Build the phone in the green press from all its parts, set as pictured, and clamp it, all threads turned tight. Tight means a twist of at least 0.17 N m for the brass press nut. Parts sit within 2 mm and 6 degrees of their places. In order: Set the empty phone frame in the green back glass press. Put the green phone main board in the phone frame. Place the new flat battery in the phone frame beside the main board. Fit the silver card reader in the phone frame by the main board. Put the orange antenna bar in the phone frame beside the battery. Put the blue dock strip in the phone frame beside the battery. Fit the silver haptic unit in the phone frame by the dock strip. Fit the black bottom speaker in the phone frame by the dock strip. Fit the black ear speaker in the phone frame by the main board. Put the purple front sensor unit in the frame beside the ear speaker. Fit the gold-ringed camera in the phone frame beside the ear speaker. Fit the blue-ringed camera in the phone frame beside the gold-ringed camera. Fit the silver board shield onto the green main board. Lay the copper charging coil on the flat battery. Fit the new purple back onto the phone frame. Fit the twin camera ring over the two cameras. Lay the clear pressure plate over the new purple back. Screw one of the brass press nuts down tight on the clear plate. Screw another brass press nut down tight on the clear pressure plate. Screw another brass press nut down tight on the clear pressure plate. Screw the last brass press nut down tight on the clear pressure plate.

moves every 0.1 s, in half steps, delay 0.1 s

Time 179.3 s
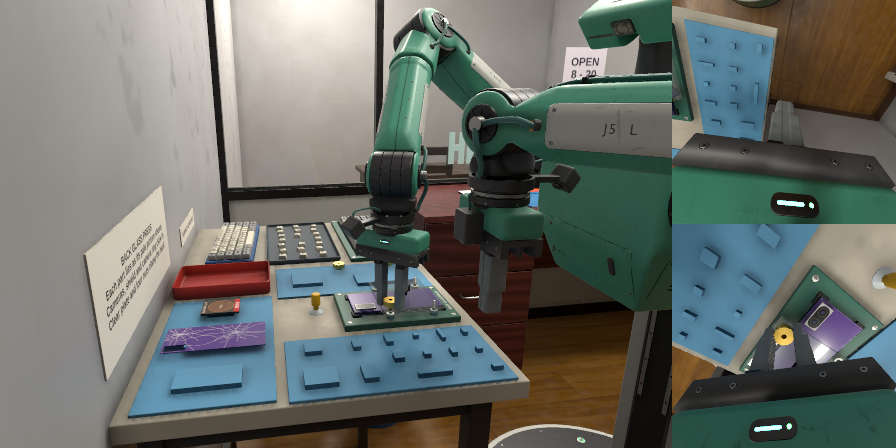C516 R521584424499600499425500566022e545474497 L545561374499600500516500401000e601507301

R499502504500616500500e499504496
R499502504500616500500e500502494
R499502504500614500500e498502494
R499502504500616500500e496506499
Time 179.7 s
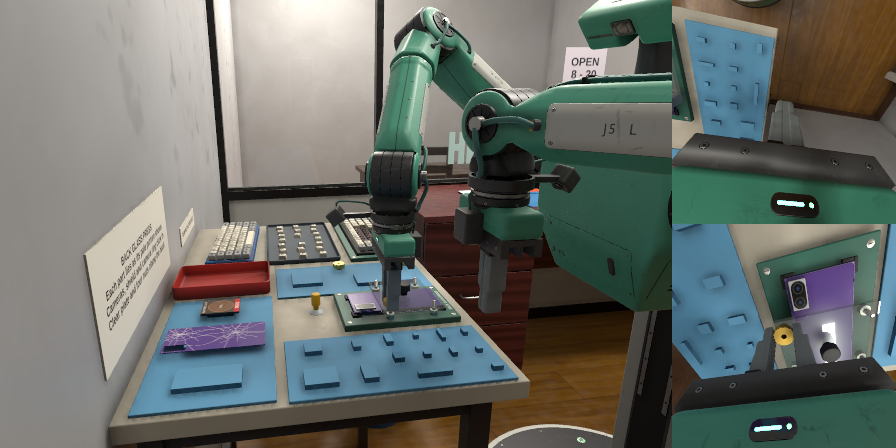C516 R521584424499600499499501600022e546474496 L545561374499600500516500401000e601507301

R499500504500614500500e496506499
R499500504500612500500e499502496
R499500504500604500500e500502494
R499500504500566500500
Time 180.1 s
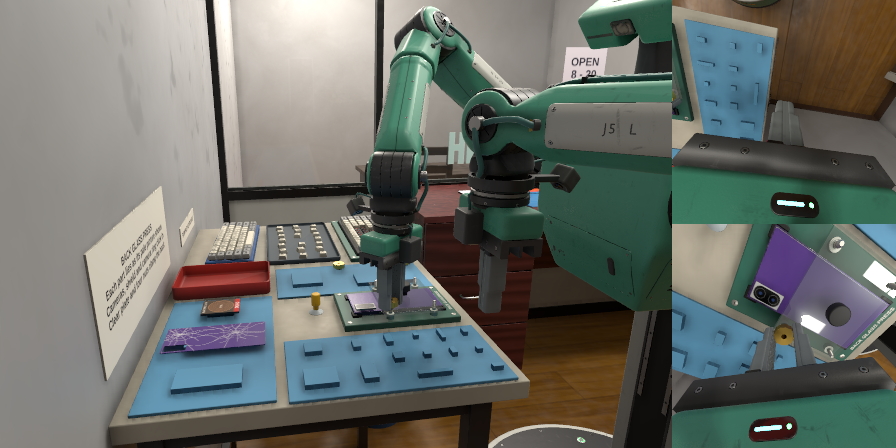C516 R521584424499600500573501568022e546474496 L545561374499600500516500401000e601507301

R499500504500518500510
R499500504500458500508
R503500503500410500500
R502500501500388500500
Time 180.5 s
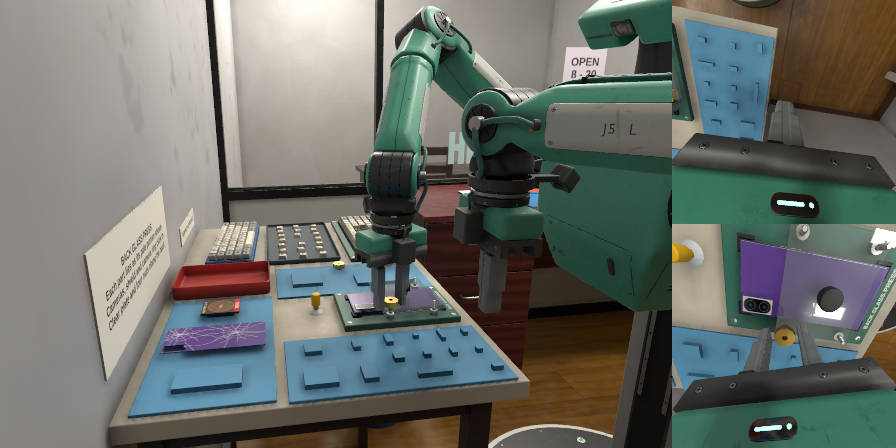C516 R520584425499600500584501555032e545475497 L545561374499600500516500401000e601507301

R502498501500386500500
R502498501500386500500
R502498501500384500500
R502498501500384500500
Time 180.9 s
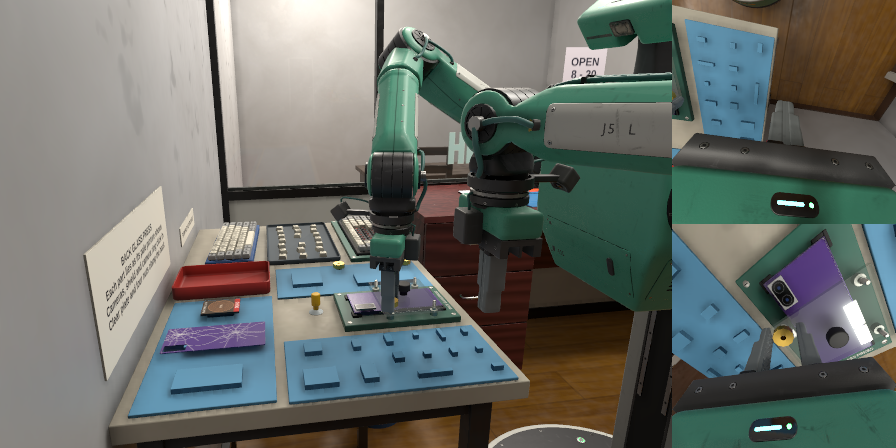C516 R520584425499600500517500598030e538483504 L545561374499600500516500401000e602507301

R502498499500386500500e476538519
R502498499500386500500
R502498501500386500500
R502500501498384501500e480538518
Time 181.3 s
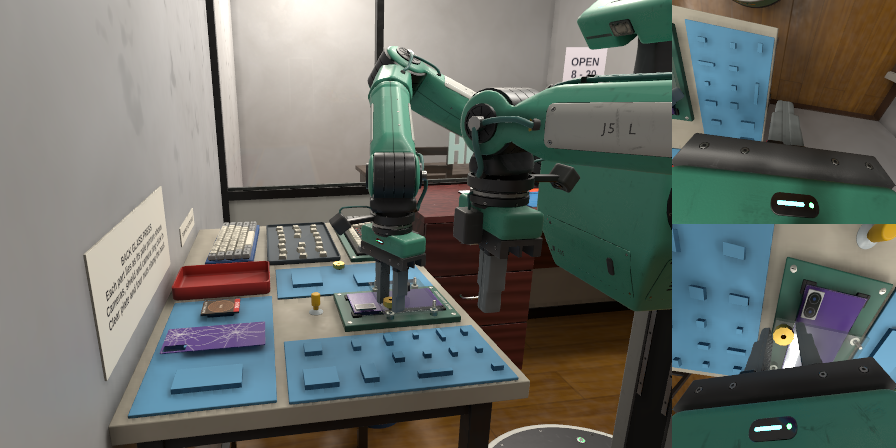C516 R520584425499600500439499579030e533491509 L545561374499600500516500401000e602507301

R502498501498384501500
R501498502500384500500
R502498501500384500500e486536508
R502498501500384500500
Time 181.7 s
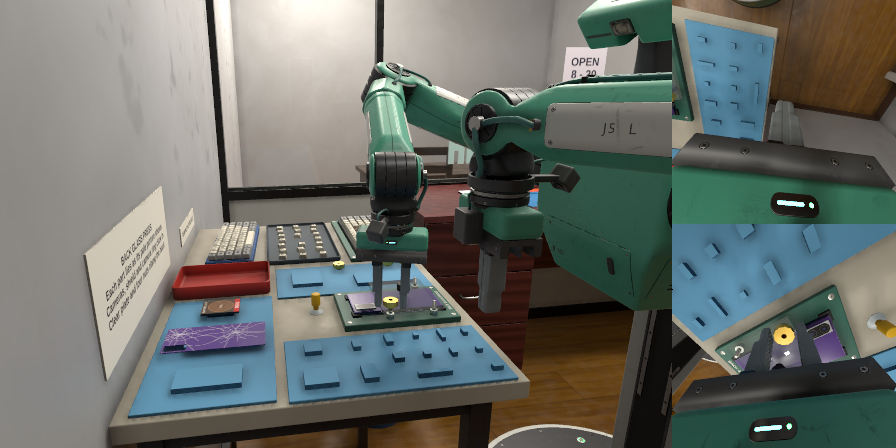C516 R520584425499600500400499507030e529499512 L545561374499600500516500401000e602507301

R502498501500384500500
R502500501500384500500e489528507
R501498502500386500500
R502498501500386500500
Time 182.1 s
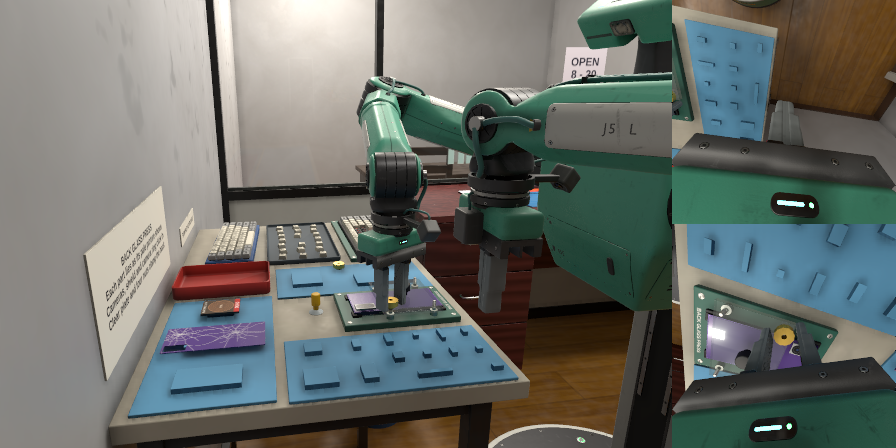C516 R520584425499600500428499430030e527505514 L545561374499600500516500401000e602507301

R502498501500384500500e493526504
R501500502500384500500
R501498502500390500500
R501498502500420500500
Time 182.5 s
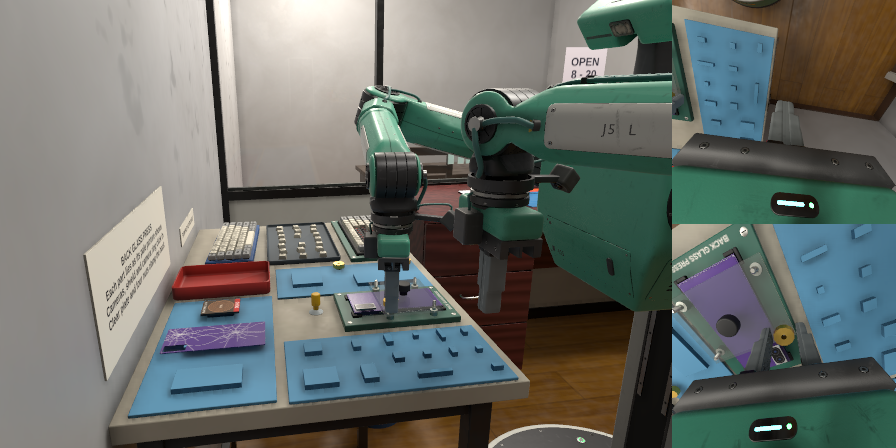C516 R520584425499600500503500400030e525510515 L545561374499600500516500401000e602507301

R502498501498458501483
R502498501501524502500e502490499
R503498503500582500500
R502498501500610500500
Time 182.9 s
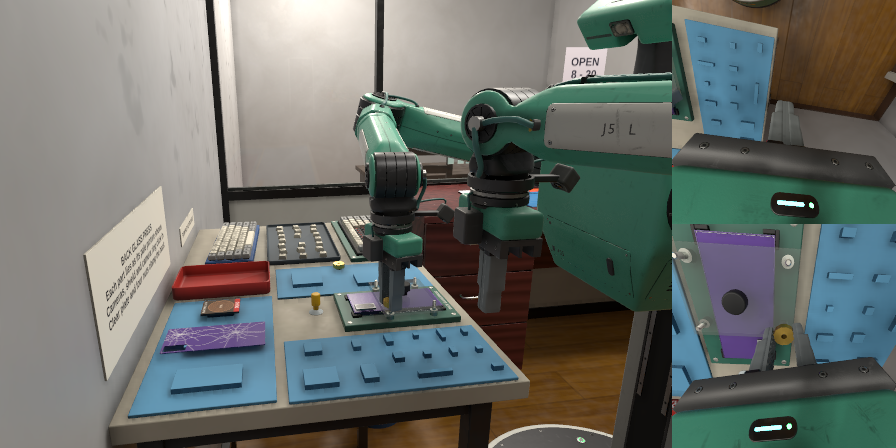C516 R520584425499600500531500405023e525512516 L545561374499600500516500401000e602507301

R502498501500616500500e506478492
R502498501500616500500
R502498501500614500500
R502498501500616500500e510472491
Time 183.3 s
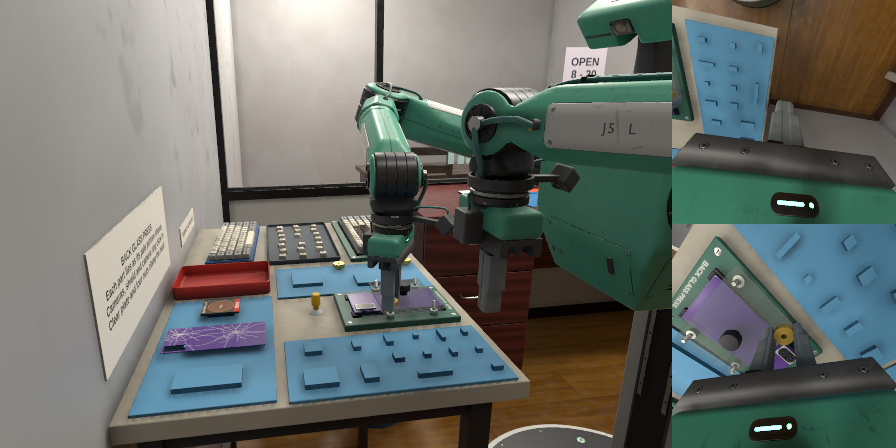C516 R520584425499600500453499412022e526507515 L545561374499600500516500401000e602507301

R502498501500616500500
R502498501500616500500
R502498501498616501500
R501498502498616501500e511472489
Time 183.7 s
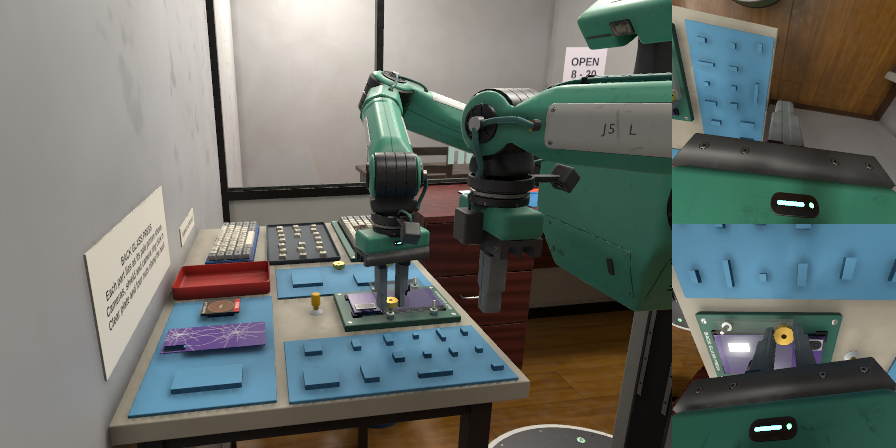C516 R520584425499600500403499476022e528501513 L545561374499600500516500401000e602507301

R501498502500614500500
R501498504500614500500
R501498504500614500500e516468483
R501498504500616500500
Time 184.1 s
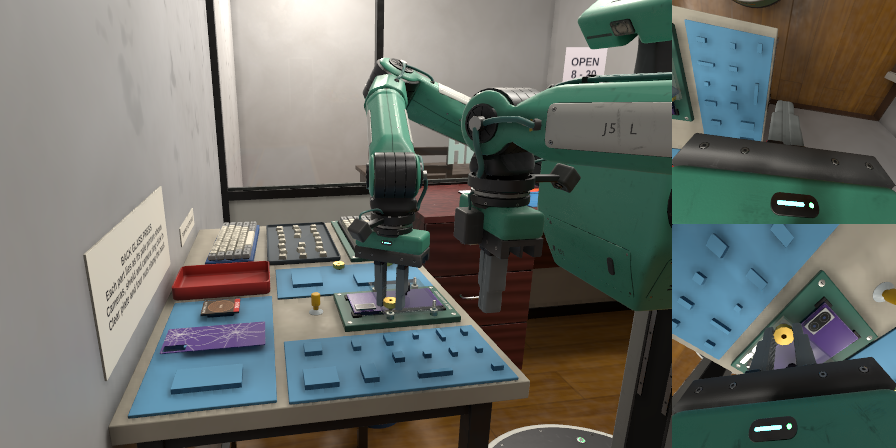C516 R520584425499600500417499556022e531495511 L545561374499600500516500401000e602507301

R501498504500616500500
R501498504500616500500
R501500504500616500500e526462472
R501500504500614500500
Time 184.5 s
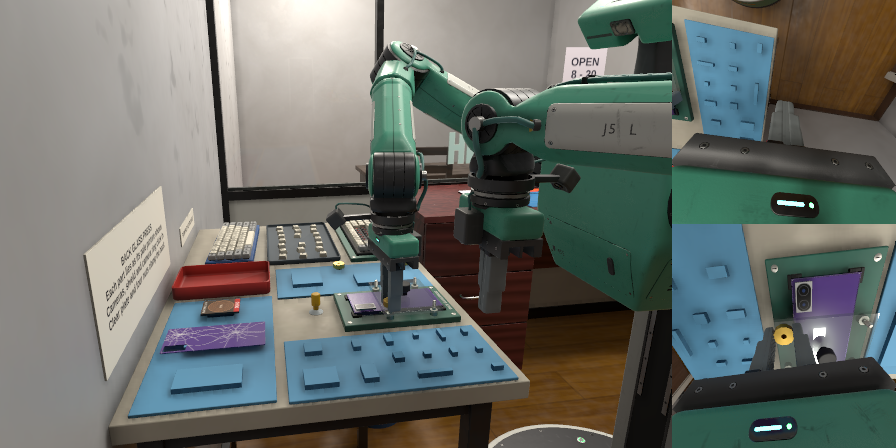C516 R520584425499600500486500599022e535487507 L545561374499600500516500401000e602507301

R501500504500614500500
R499500504500616500500
R499500504500614500500
R499500504501602502500
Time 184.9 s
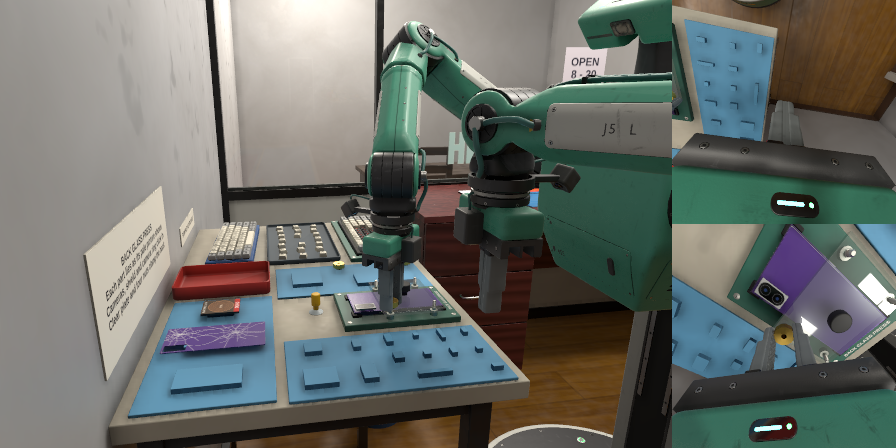C516 R521584424499600499564501577022e541479500 L545561374499600500516500401000e602507301

R499500504501582502500
R499498504500550500500
hold
hold
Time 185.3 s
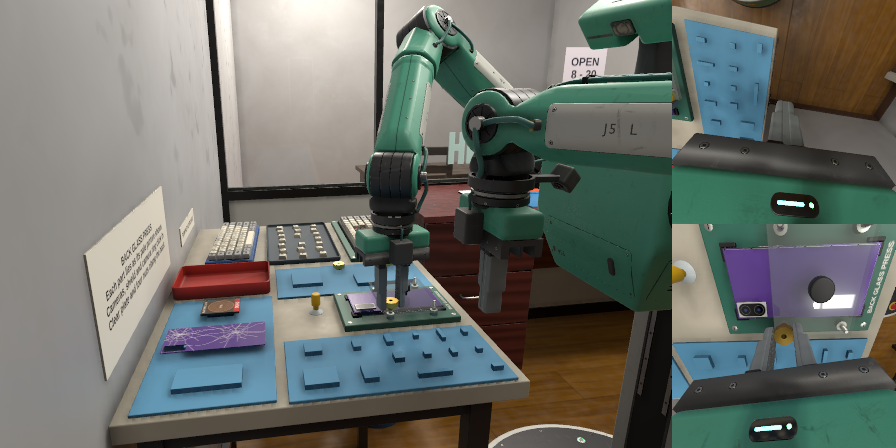C516 R521584424499600499596501528022e547473495 L545561374499600500516500401000e601507301

hold
R499498504502452501510
R499498504502406501508
R501500504500386500500
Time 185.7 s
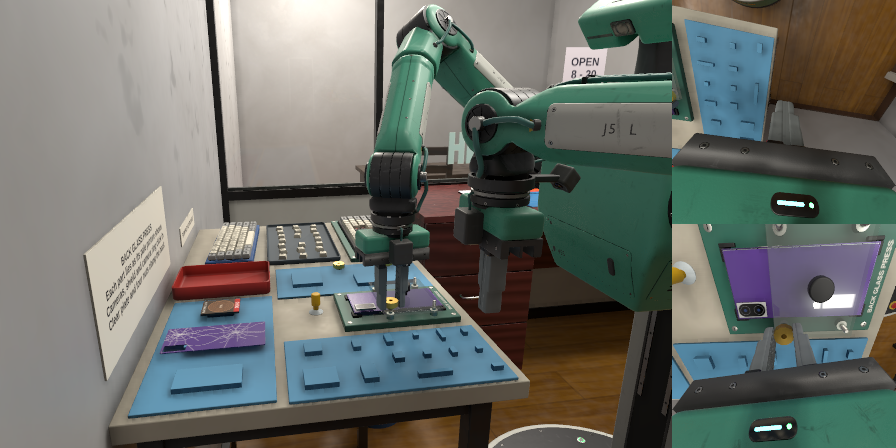C516 R520584424499600500592501538028e546474496 L545561374499600500516500401000e601507301

R502500501500384500500
R504498501500384500500
R502498501500384500500
R501498502500386500500e473540524
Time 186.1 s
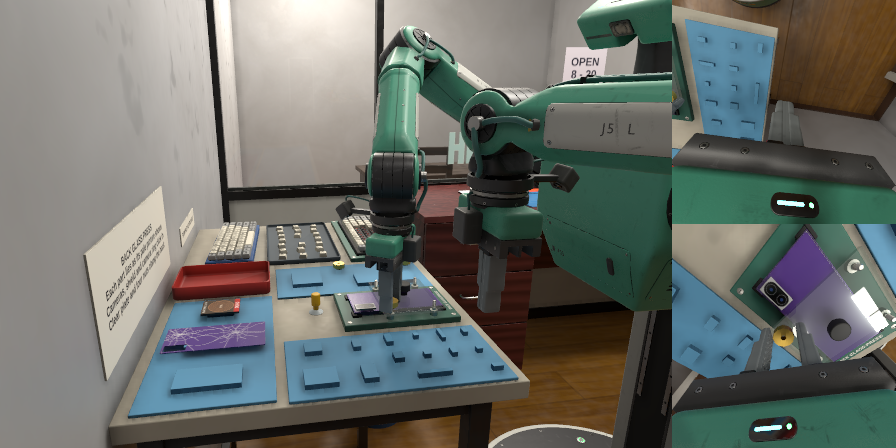C516 R520584425499600500534500594030e538483503 L545561374499600500516500401000e602507301

R501498502500386500500
R502498501500384500500
R502498501500384500500e478538518
R502498501500384500500
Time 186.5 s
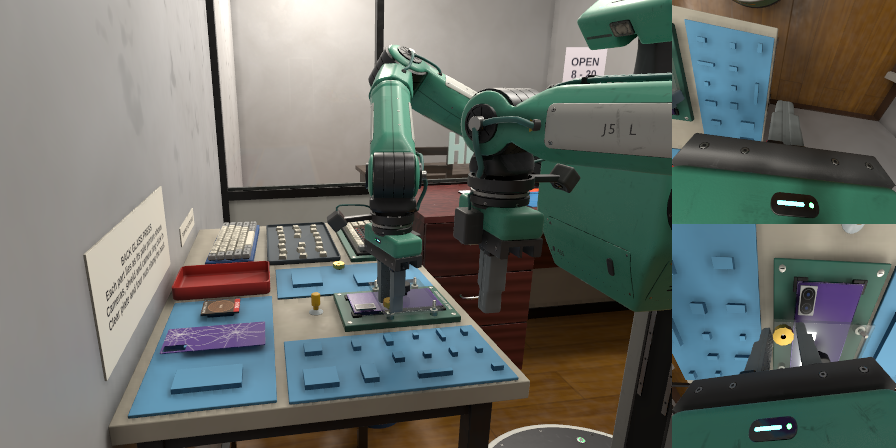C516 R520584425499600500453499588030e533491509 L545561374499600500516500401000e602507301

R502498501500384500500
R502500501500384500500e483536513
R502498501498386501500
R502498501498386501500
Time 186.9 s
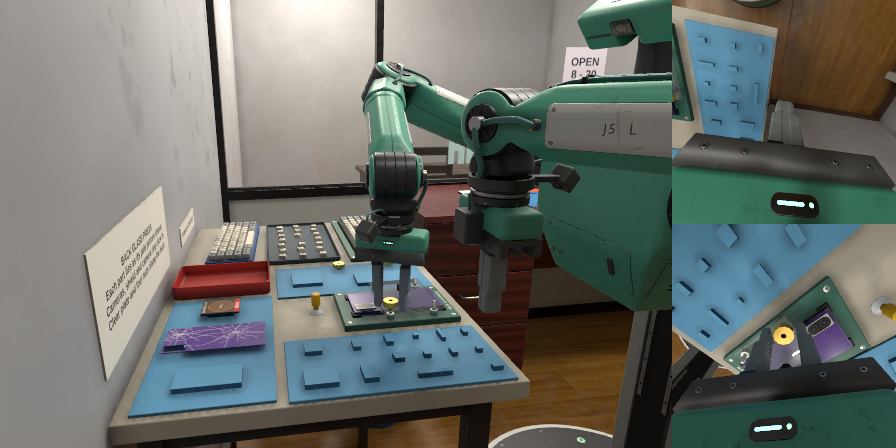C516 R520584425499600500403499524030e530498512 L545561374499600500516500401000e602507301

R501500502500386500500e488534507
R501498502500386500500
R502498501500386500500e491526505
R502498501500384500500
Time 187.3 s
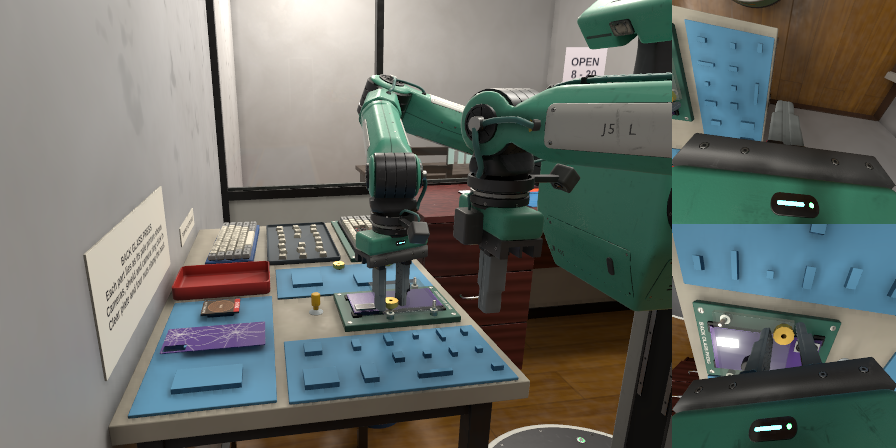C516 R520584425499600500417499445030e527504514 L545561374499600500516500401000e602507301

R502498501500384500500
R502498501500384500500e493524504
R501498502501384502500
R501498502501386502500
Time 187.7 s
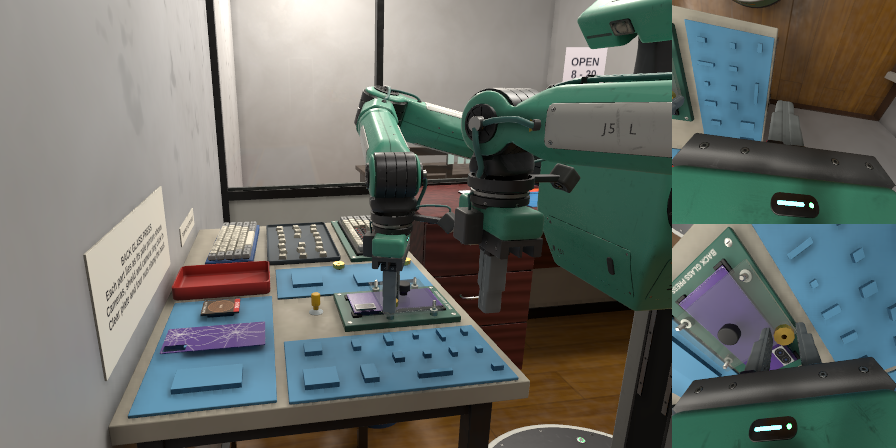C516 R520584425499600500486500401030e525510515 L545561374499600500516500401000e602507301

R502498501500386500500
R502498501500384500500e496520499
R502500501500392500500
R502498501500430500500
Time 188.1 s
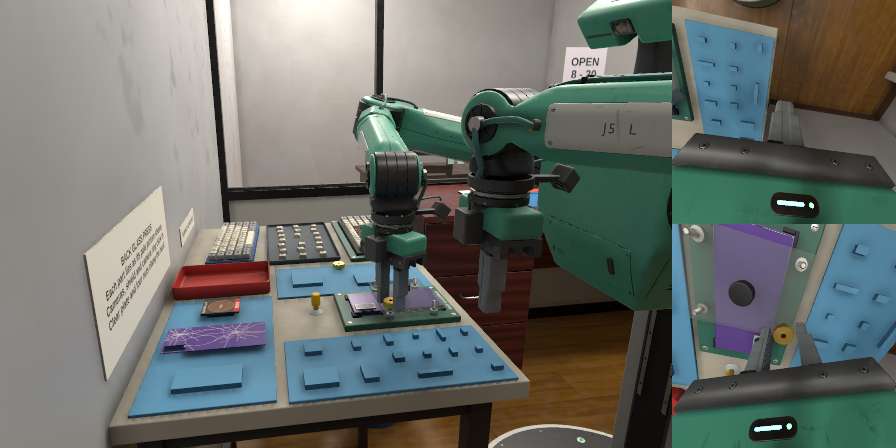C516 R520584425499600500564500423030e524514516 L545561374499600500516500401000e602507301

R501498502500480500483
R501498502500542500500
R502500501500590500500e503484497
R502500501500612500500
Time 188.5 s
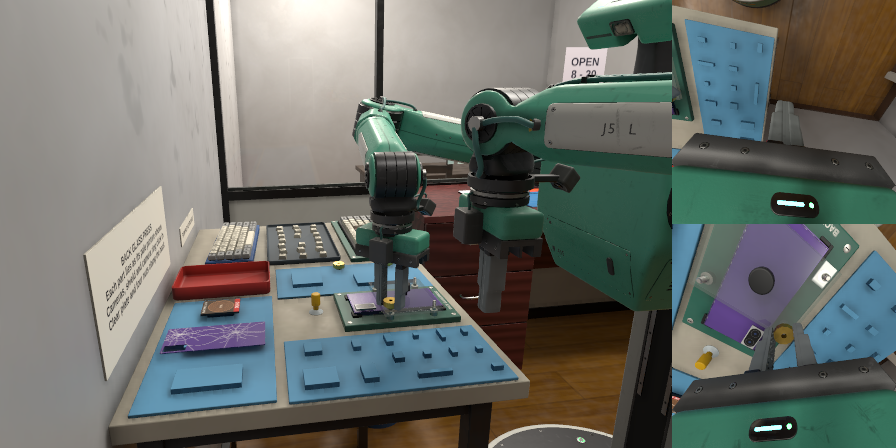C516 R520584425499600500576500436023e524515516 L545561374499600500516500401000e602507301

R502500501500616500500
R502498501500614500500
R502500501500614500500e507478494
R502500501500616500500
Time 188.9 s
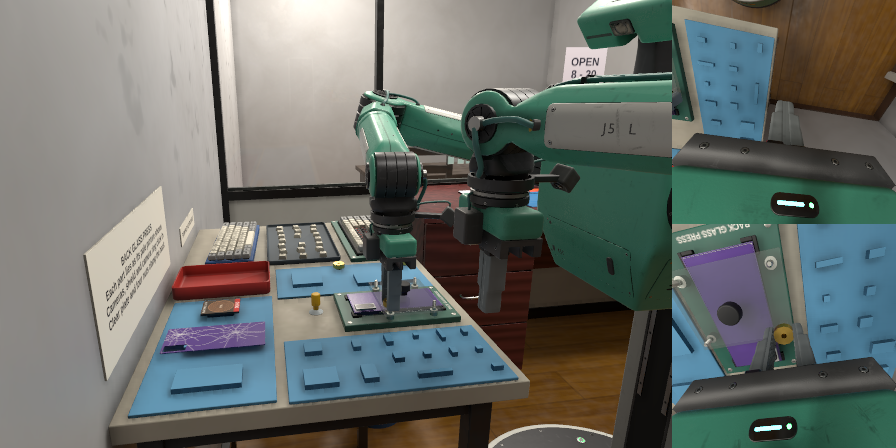C516 R520584425499600500505500400022e525511516 L545561374499600500516500401000e602507301

R502500501500616500500
R502500501500616500500e507476494
R502500501500614500500
R502500501500614500500
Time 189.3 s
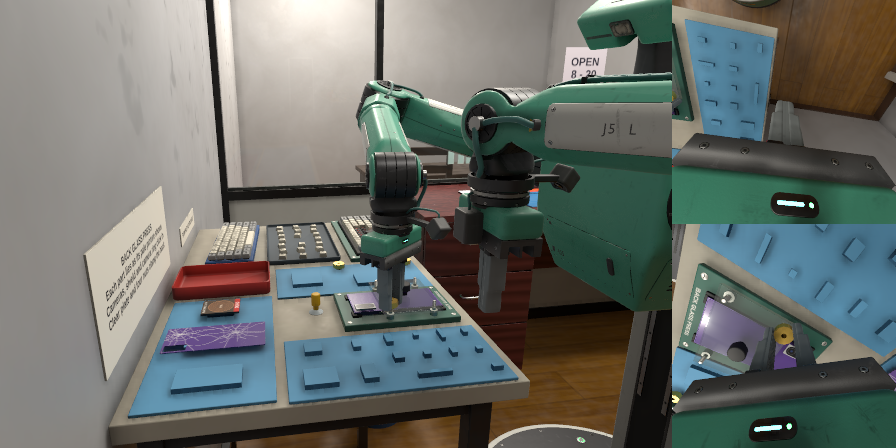C516 R520584425499600500429499429022e527506514 L545561374499600500516500401000e602507301

R502500501498616501500e510474491
R502500501498616501500
R502500501500616500500
R501500502500614500500
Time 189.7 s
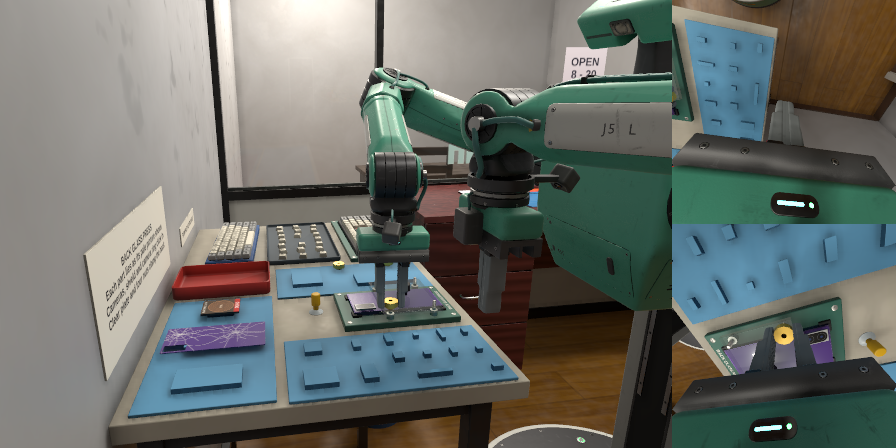C516 R520584425499600500400499505022e529500512 L545561374499600500516500401000e602507301

R501500502500614500500e514470484
R501500502500616500500
R501500504500616500500
R501500504500614500500e520464480
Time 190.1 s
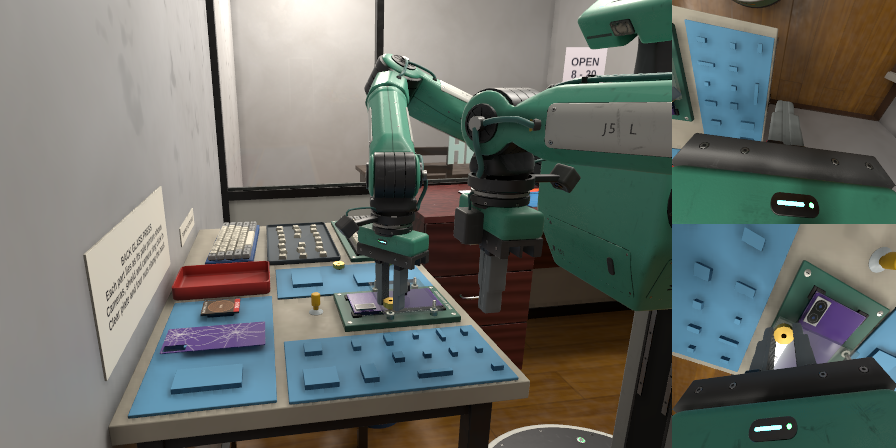C516 R520584425499600500437500578022e532493510 L545561374499600500516500401000e602507301

R501500504500614500500
R501500504500616500500
R501500504500616500500
R499500504500616500500
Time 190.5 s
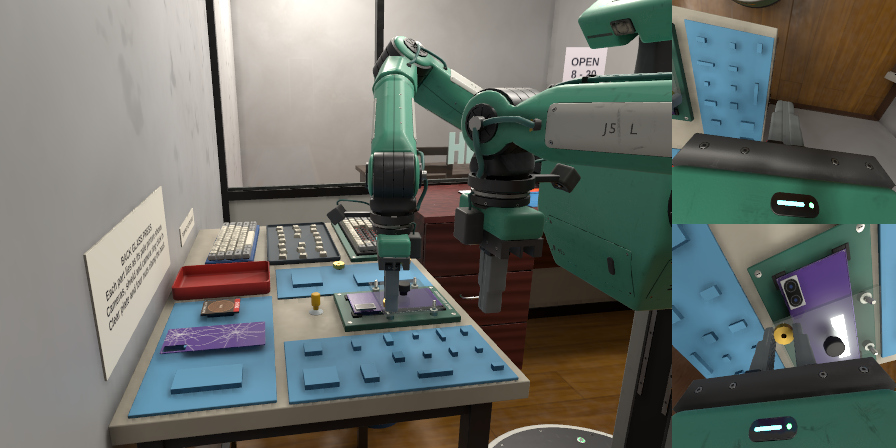C516 R520584424499600499514501599022e536485505 L545561374499600500516500401000e602507301

R499500504500614500500
R499500504500614500500
R499500504502606501500
R499500504502568501500
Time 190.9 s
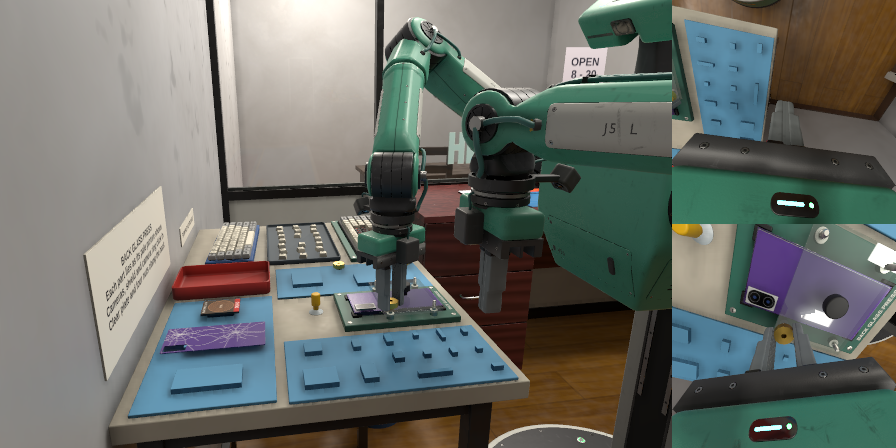C516 R521584424499600499583501556022e542477499 L545561374499600500516500401000e602507301

R499500504502518499510
R499500504500458500508
R501498504500410500500
R503498503501388502500
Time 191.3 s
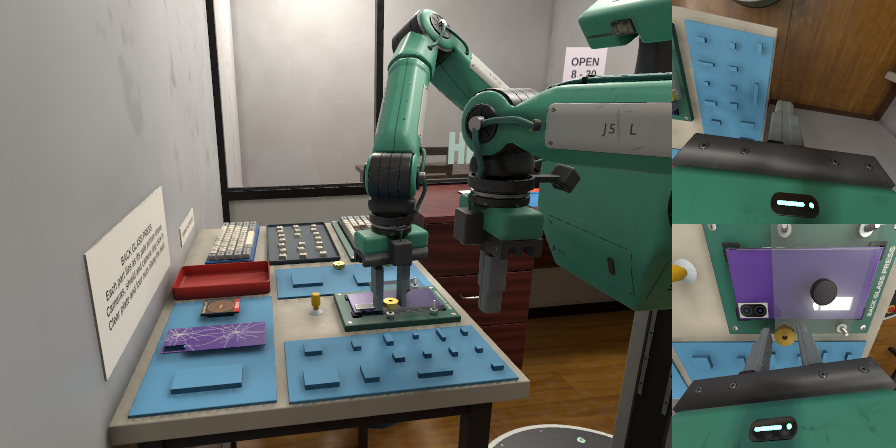C516 R520584425499600500592501540030e544476498 L545561374499600500516500401000e601507301

R504498501501384502500e470538527
R504498499500384500500
R502498499500384500500
R501498502500384500500
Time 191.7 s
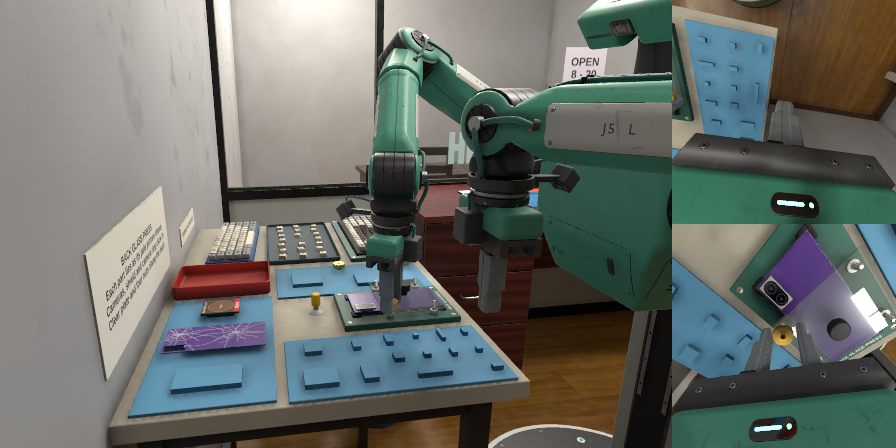C516 R520584425499600500533500594030e538483504 L545561374499600500516500401000e602507301

R501498502500386500500e477538521
R502498501500386500500
R502498501500384500500
R502498501500386500500e481536515
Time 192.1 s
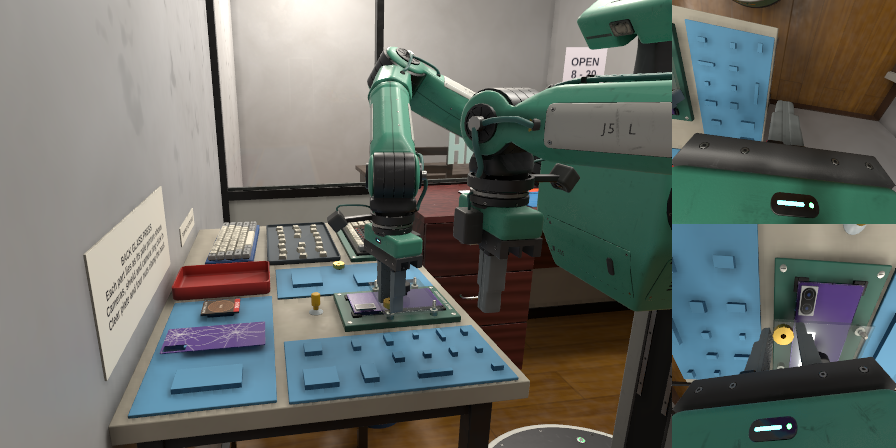C516 R520584425499600500452499588030e533492509 L545561374499600500516500401000e602507301

R502498501500386500500
R502498501500386500500
R502500501500384500500e487534512
R501498502500386500500
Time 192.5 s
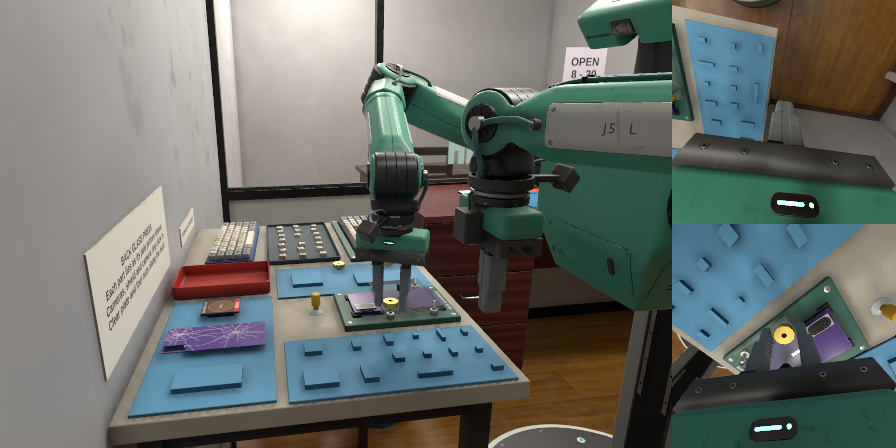C516 R520584425499600500403499523030e529499512 L545561374499600500516500401000e602507301

R501498502500384500500
R502498501500386500500e489528507
R502498501500384500500
R502498501500384500500
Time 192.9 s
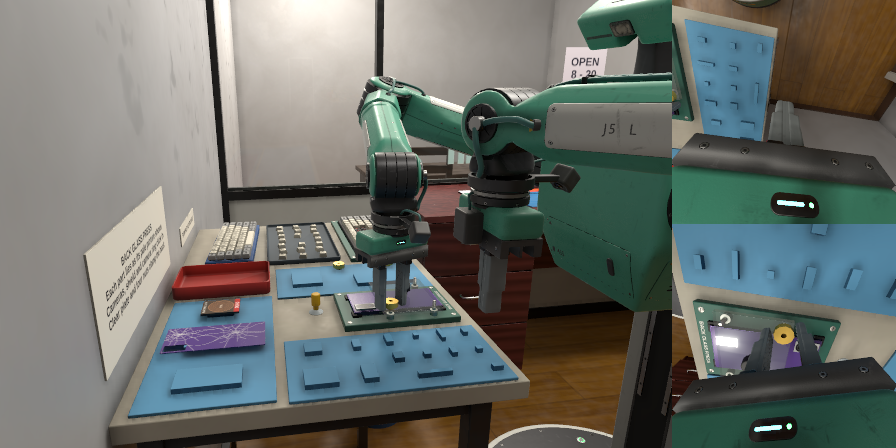C516 R520584425499600500417499444030e527505514 L545561374499600500516500401000e602507301

R502500501500386500500e491526506
R501500502500384500500
R501498502500384500500
R502498501500384500500e494522502
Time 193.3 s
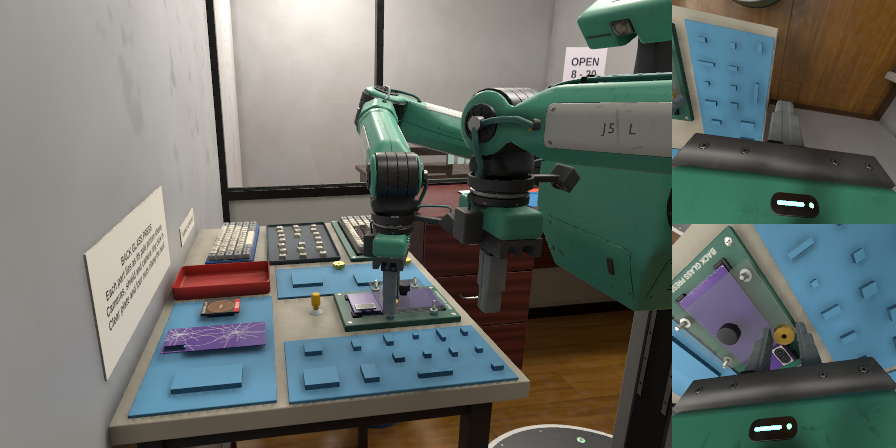C516 R520584425499600500487500401030e525510515 L545561374499600500516500401000e602507301

R502498501500392500500
R502498501500432500500
R501498502500474500500
R501498502
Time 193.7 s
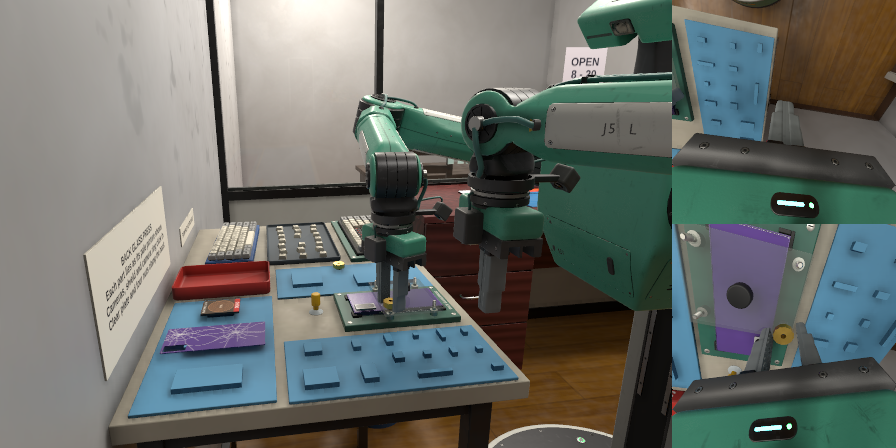C516 R520584425499600500554500416030e524514516 L545561374499600500516500401000e602507301

hold
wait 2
R502498501500454500500
R502498501500414500500
R501498502500432500500e498510501
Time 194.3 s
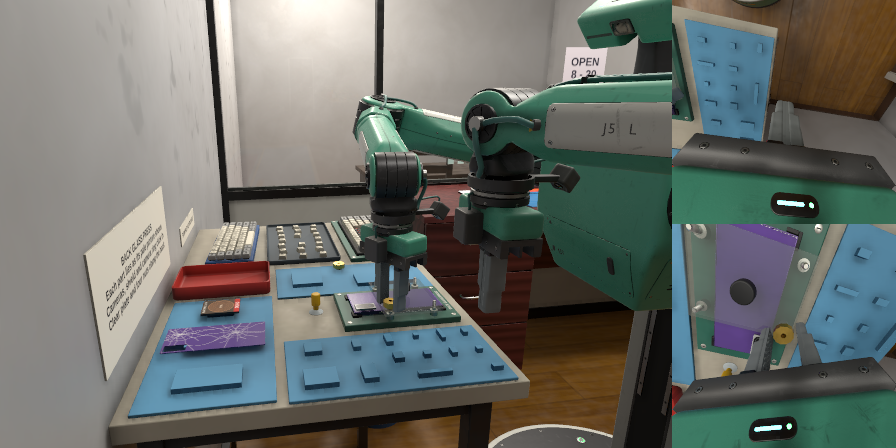C516 R520584425499600500565500424030e524515516 L545561374499600500516500401000e602507301

hold
hold
hold
R501500504500546500488
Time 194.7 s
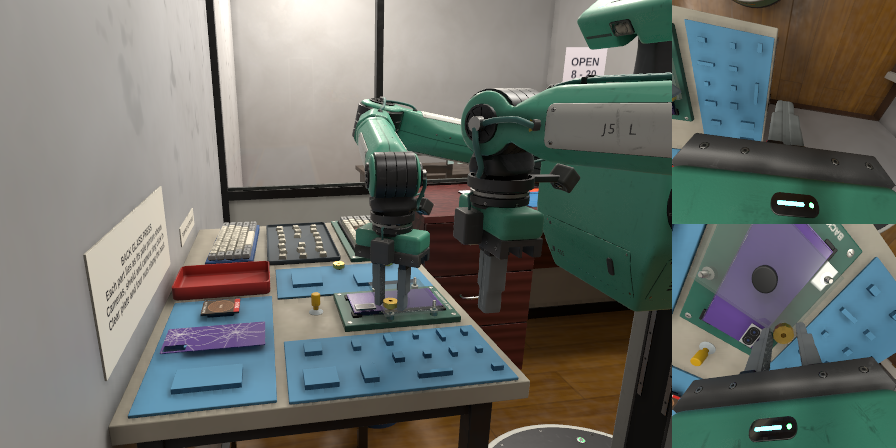C516 R520584425499600500585500447030e524516516 L545561374499600500516500401000e602507301

R501500504500592500500
R502498501500614500500
R502498501500616500500e505480495
R502498501500616500494
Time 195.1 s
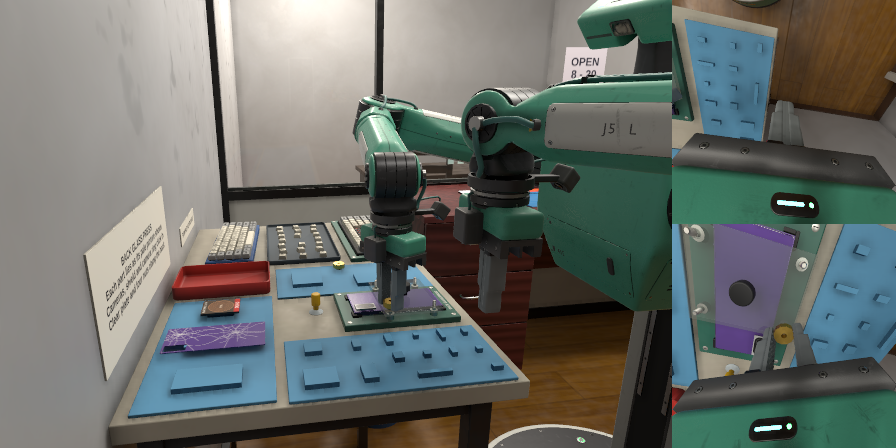C516 R520584425499600500546500411023e524514516 L545561374499600500516500401000e602507301

R502498501500614500500
R502498501500616500500e507476494
R502498501500616500500
R502498501500616500500
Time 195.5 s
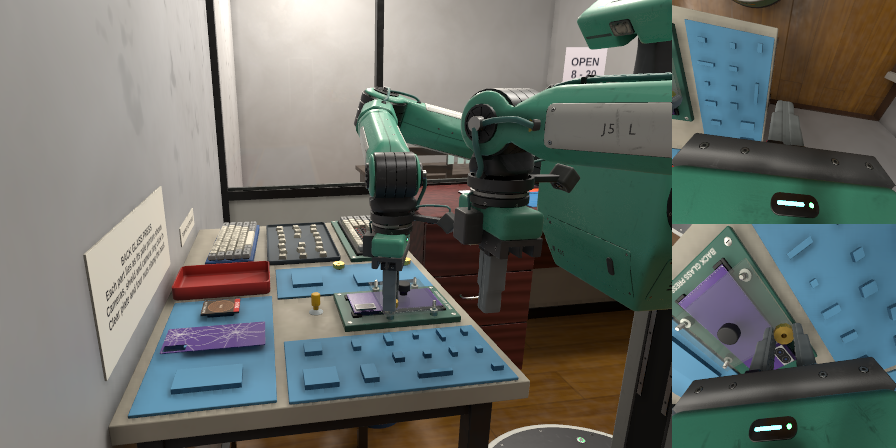C516 R520584425499600500465499406022e526509515 L545561374499600500516500401000e602507301

R502498501500614500500
R502498501500614500500e510474489
R502498501500614500500
R502498501500616500500
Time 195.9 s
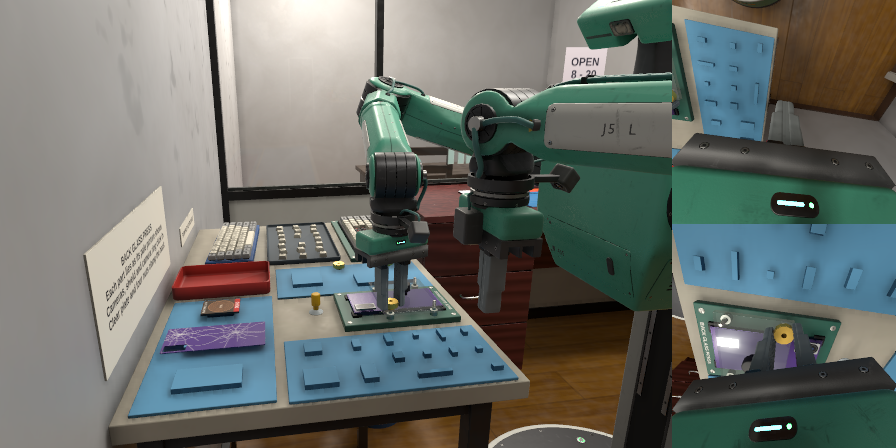C516 R520584425499600500407499463022e527504514 L545561374499600500516500401000e602507301

R501498502500616500500e511472489
R501498502500616500500
R501498504500614500500
R501498504500614500500
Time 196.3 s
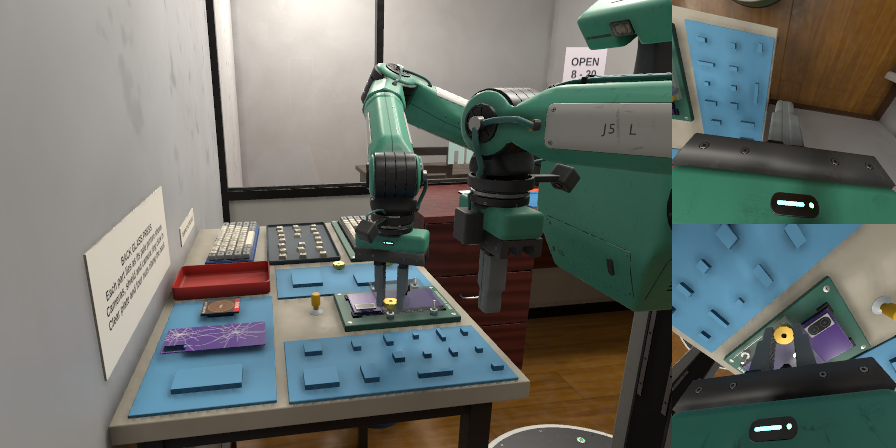C516 R520584425499600500410499544022e530497511 L545561374499600500516500401000e602507301

R501498504500616500500e518466481
R501498504500616500500
R501498504500616500500
R501498504500616500500
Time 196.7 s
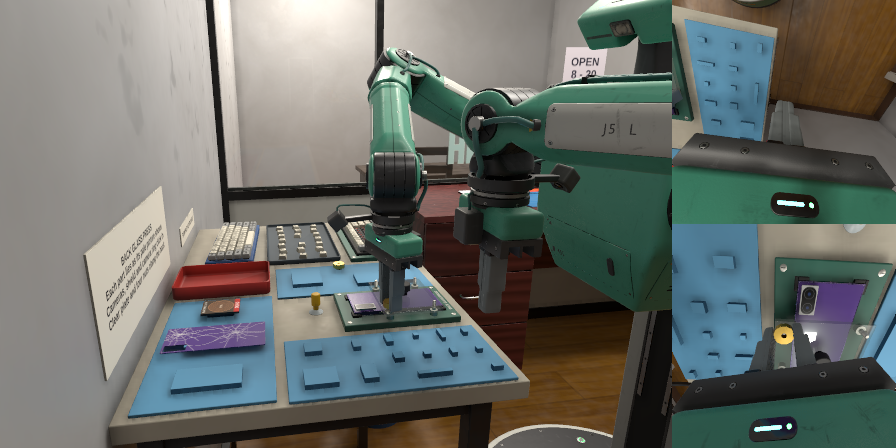C516 R520584425499600500473500596022e534490508 L545561374499600500516500401000e602507301

R501500504500614500500
R501500504500616500500e529460468
R499500504500612500500
R499500504500594500500
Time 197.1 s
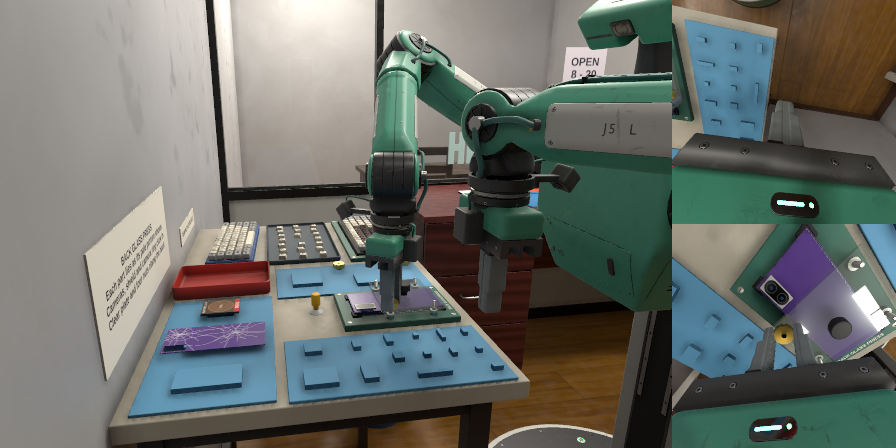C516 R520584424499600499553501585022e539482503 L545561374499600500516500401000e602507301

R499498504502570499500
R499498504502538501500
R499498504501506502510
R499498504501454502508
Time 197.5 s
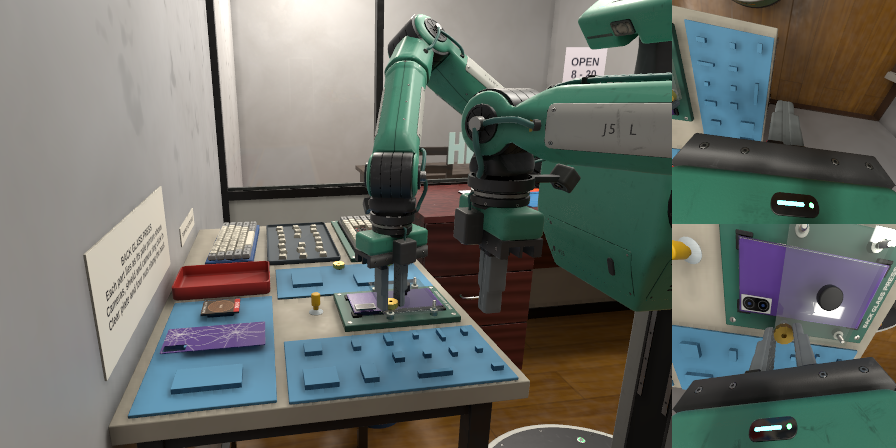C516 R521584424499600499588501547022e543477499 L545561374499600500516500401000e601507301

R501498504500410500500
R502500501500388500500
R502498501500384500500
R502498501501384502500
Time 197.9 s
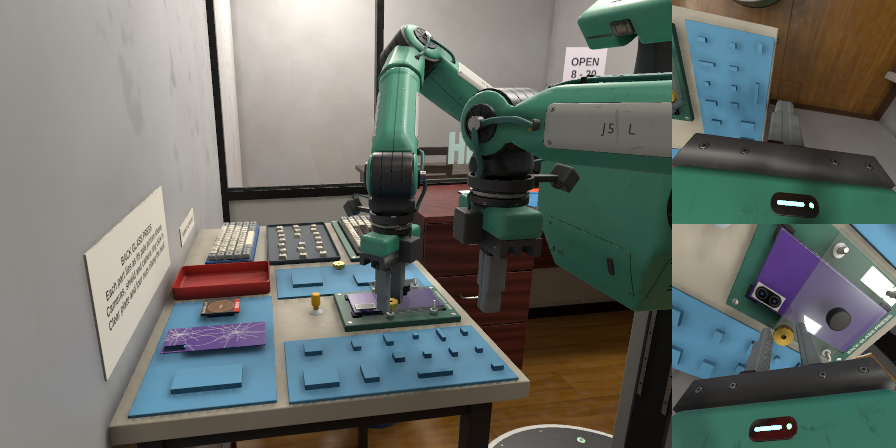C516 R520584425499600499553501585030e539482503 L545561374499600500516500401000e601507301

R502498501501384502500
R502500501500386500500e477538516
R502498501500386500500
R501498502500386500500
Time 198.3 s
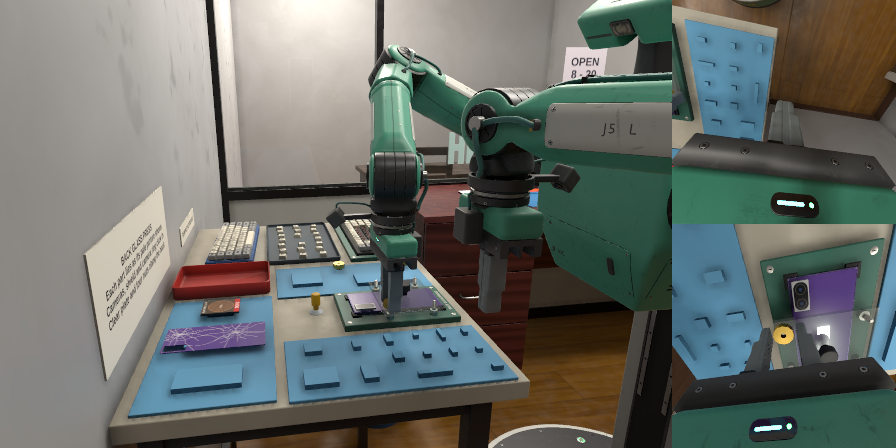C516 R520584425499600500472500596030e533490508 L545561374499600500516500401000e602507301

R502498501500386500500
R502498501500386500500e485534512
R502498501500384500500
R502498501500384500500
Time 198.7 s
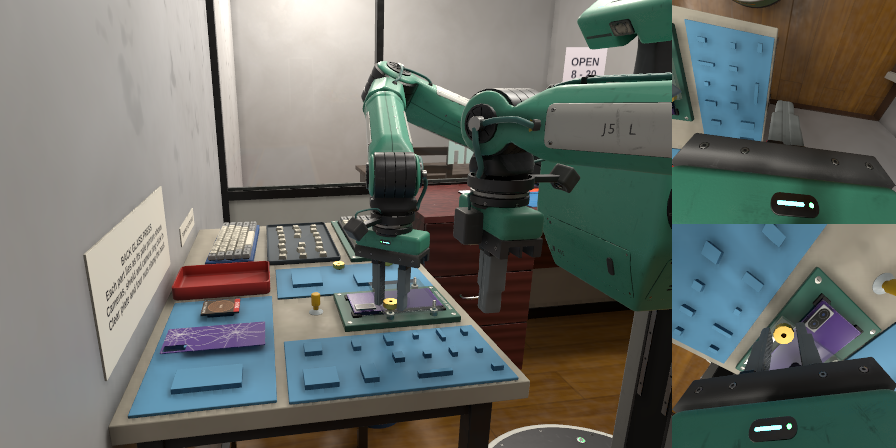C516 R520584425499600500410499545030e530498512 L545561374499600500516500401000e602507301

R501500502500384500500e488530509
R501498502500384500500
R502498501500384500500
R502498501500384500500e490528509
